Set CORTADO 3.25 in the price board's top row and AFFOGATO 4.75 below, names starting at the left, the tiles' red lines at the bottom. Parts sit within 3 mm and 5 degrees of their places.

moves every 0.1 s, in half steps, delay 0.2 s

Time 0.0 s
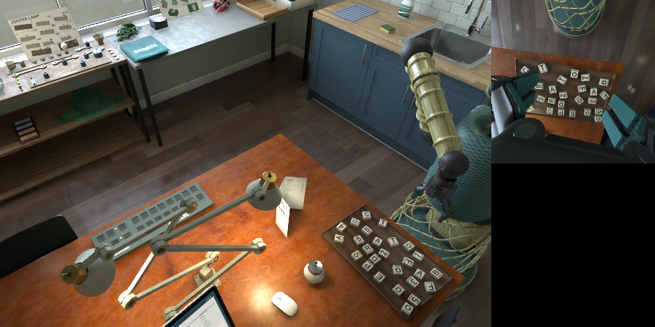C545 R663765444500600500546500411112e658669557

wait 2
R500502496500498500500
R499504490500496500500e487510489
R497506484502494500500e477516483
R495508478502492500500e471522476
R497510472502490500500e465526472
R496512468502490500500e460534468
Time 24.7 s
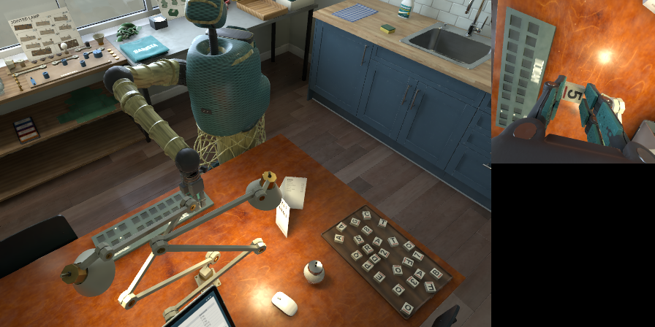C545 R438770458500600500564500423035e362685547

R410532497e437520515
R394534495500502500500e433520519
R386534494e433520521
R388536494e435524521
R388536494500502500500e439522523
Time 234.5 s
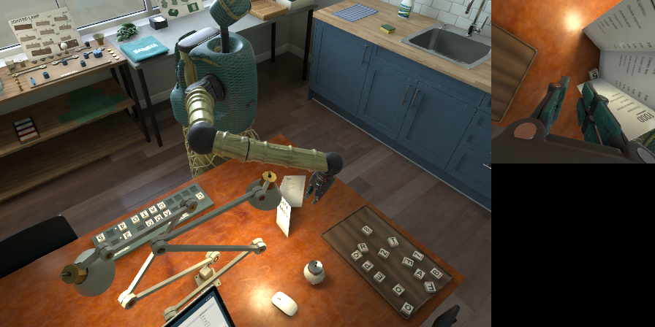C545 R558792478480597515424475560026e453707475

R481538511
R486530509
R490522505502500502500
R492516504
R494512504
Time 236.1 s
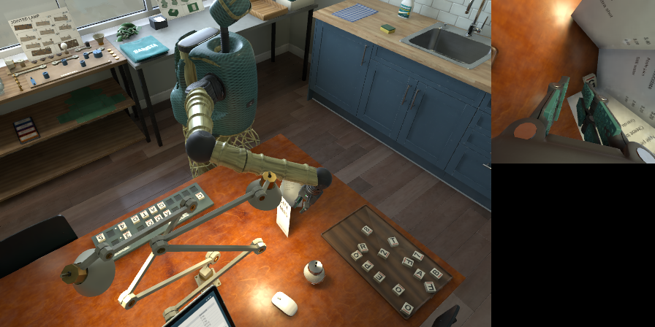C545 R549809482477596518425471559026e450713473

R470530504
R470528504
R476524505
R482520505
R486516507
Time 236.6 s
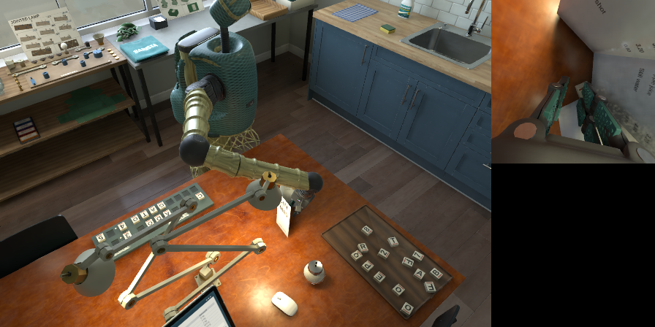C545 R541817483477596518425471559026e444715472

R492512508
R496510506
R498510506e498510498
R498508504
R500504502
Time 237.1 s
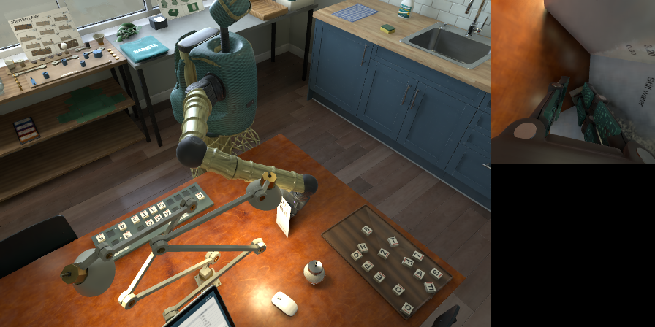C545 R538821484477596518425471559026e442717472

hold
hold
R500500500
hold
hold
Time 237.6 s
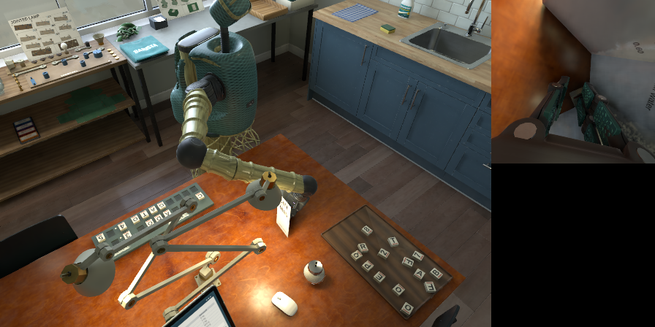C545 R538822485477596518425471559026e442718472

hold
R500502502
R500504502
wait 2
R502504498
R506504494
R511504491
R515504485
R519504481
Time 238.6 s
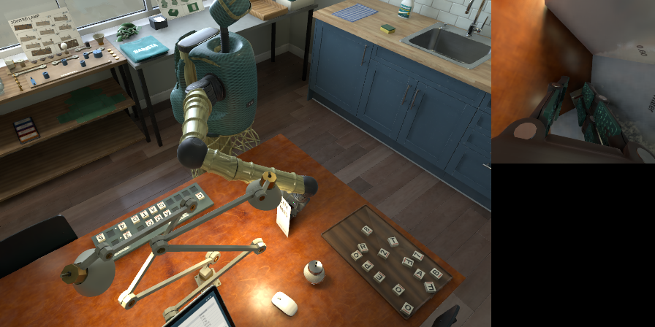C545 R539822484477596518425471559027e444718472

R521504477
R523504473e522506501
R528504469e524508501
R528504469e526508501
R528504469e526508501
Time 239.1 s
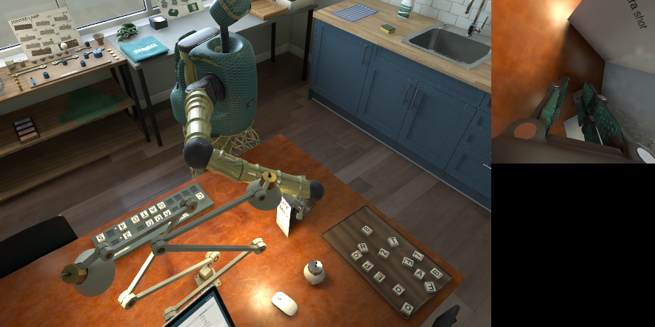C545 R546822477477595519425470559027e450719472

R526504471
R523504475
R519504479
R515502485
R508500492
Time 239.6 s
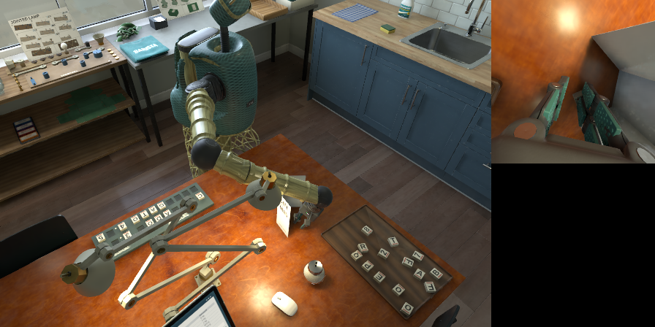C545 R552822470477595519425470559027e456720473

R504494496
R502482498
R500470500
R500466502
R500468502e492494500
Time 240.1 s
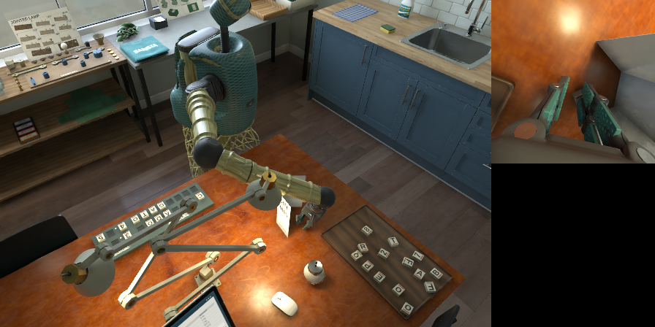C545 R553819468477596518425471559026e457718473

R500478502e494498500
R500488502
hold
hold
hold
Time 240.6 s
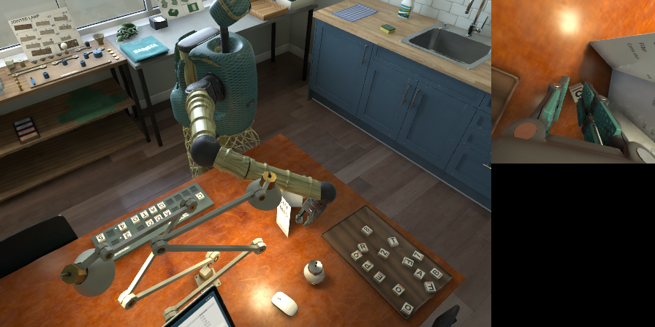C545 R553814469477596518425471559026e455717473

hold
R500500502500498500511
R498500504500494498500
R498500504498490496500
R498502506496488494500
R498504508496484492500
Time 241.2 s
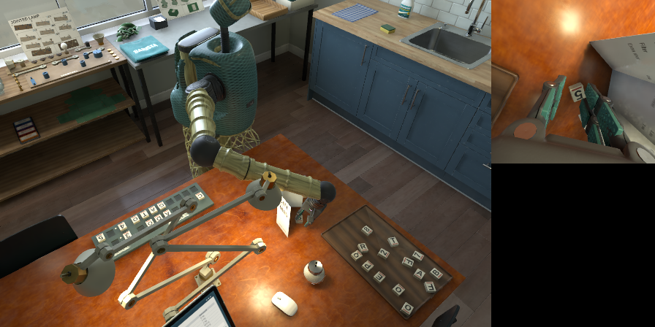C545 R553814469478596516422472556037e454716473

R495504512497478490500
R493504514495472488500
R491506516495468484500e462506494
R491508518495466484500e458508494
R491508516495466484500e462506496
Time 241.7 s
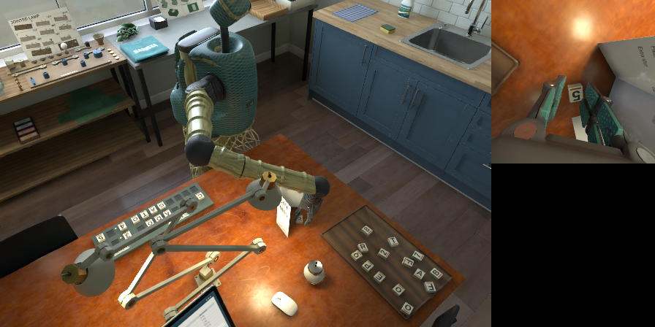C545 R552815472486599508409484537037e448716472

R495506514495470486500e468502498
R495504512497476490500e474502499
R497500510496484492500e480506497
R498502506498488494500e482506497
R498502506498490496500
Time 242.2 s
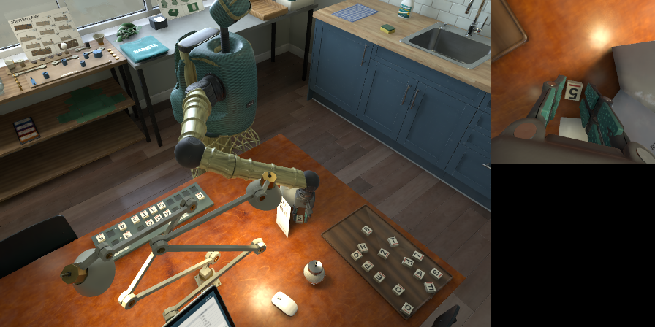C545 R550817475497600501401497513037e440717472

R498502504498494496500
R500500504500496498500
R500500504500496498500
R500500502
hold
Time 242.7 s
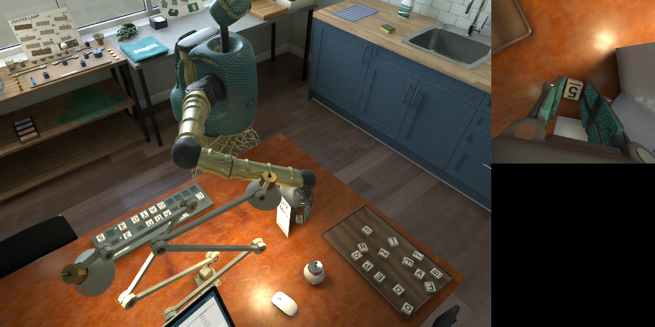C545 R549818476500600500400500507037e438718471

hold
hold
R500506502
R500512502500498500500
R500516500
R500516500
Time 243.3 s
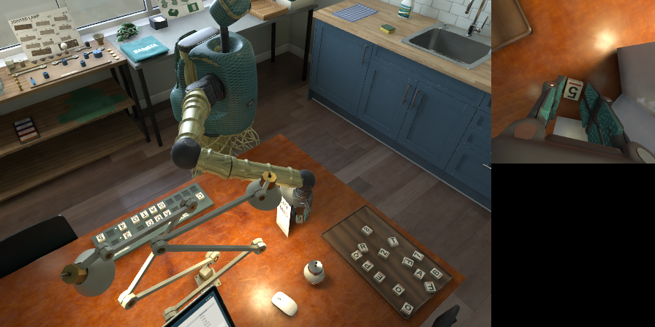C545 R549819476500600500400500506037e438718471

R500512502
R500508502
hold
hold
hold
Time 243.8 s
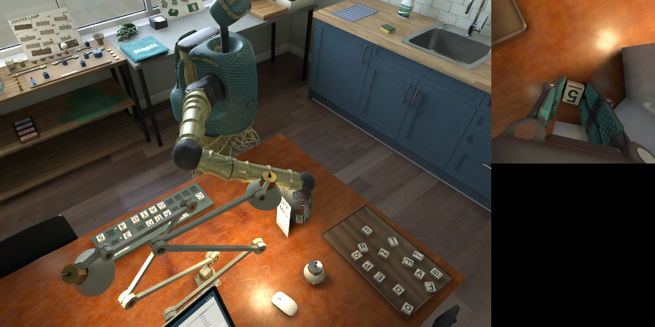C545 R549822476500600500400500506037e438719471

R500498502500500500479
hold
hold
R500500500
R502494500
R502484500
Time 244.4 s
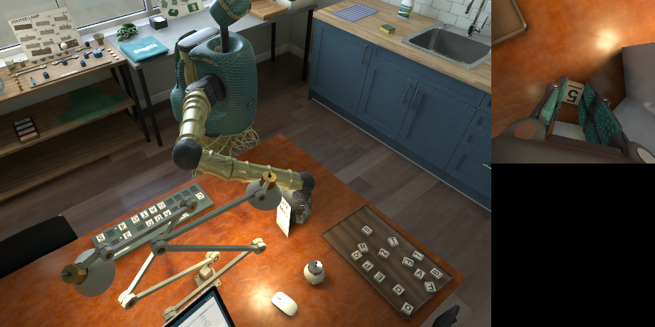C545 R549822476500600500400500506029e438719471

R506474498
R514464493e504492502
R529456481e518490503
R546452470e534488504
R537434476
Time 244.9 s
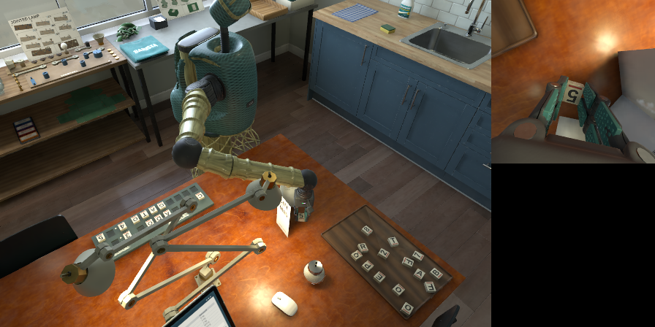C545 R553814474500600500400500506030e440717472

R508406492
R486382503e466458508
R476378507e460462508
R474384509e459460510
R471384511e461460512
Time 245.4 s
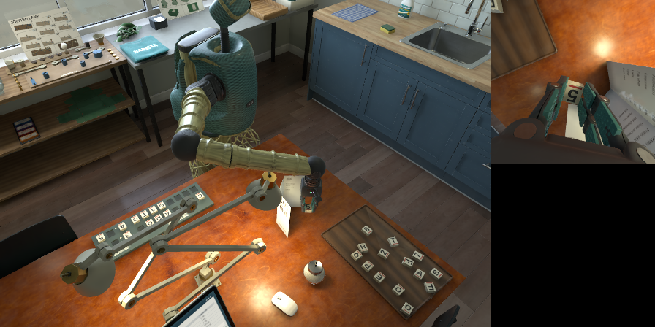C545 R554788472501600500400501506029e436707474

R465384516e459464512
R461386520e457468512
R457392528e455470514
R448404539e449476513
R435428559e439486513
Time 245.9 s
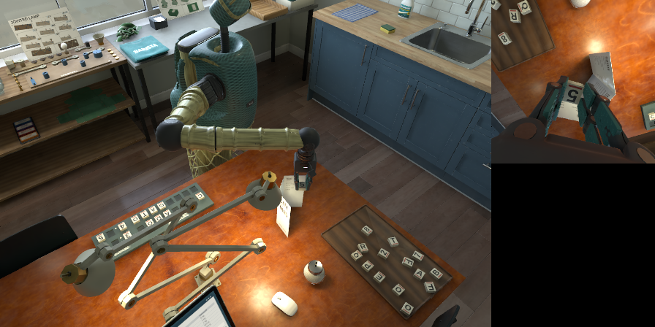C545 R544757476501600499400501506029e424698477

R424462576e431500510
R426490578e434512507
R434500569e444516505
R447496553
R462484536
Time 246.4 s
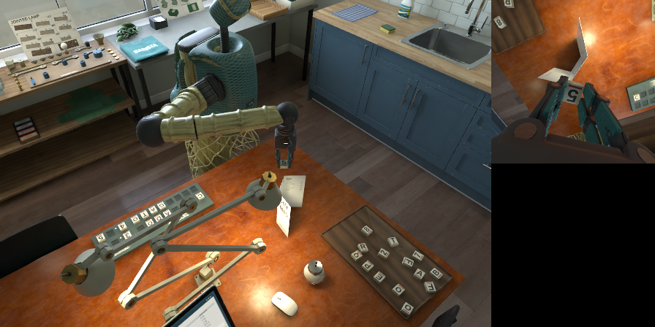C545 R525747495501600499400501505029e406698480

R477480523
R487484513
R494490508
R496494504
R498496502
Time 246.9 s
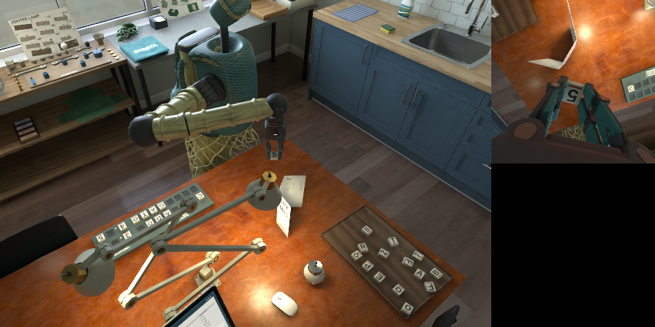C545 R519743500500600500400500505029e401698481

R500498502
hold
hold
B500500497
B500500489
B500500478
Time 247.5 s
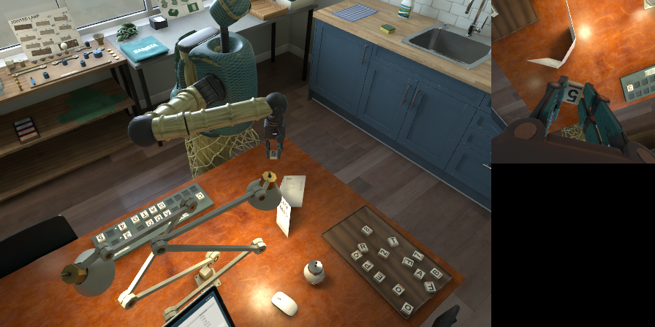C545 R518742500500600500400500506029e400698482

B500500466
R496498500 B500500456
B500500447
R498498502500502500500 B500500438
B500500432
